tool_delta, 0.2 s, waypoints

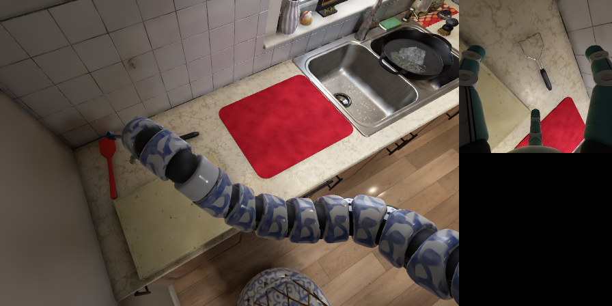R -278 714 423, -24 87 44, 55 -25 80, 142, tips 0 -82 147, 71 41 147, -71 41 147. Camera 916, 0 88 47, 100 0 0

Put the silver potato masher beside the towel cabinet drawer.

R490494521t500500500i500500500m500500500
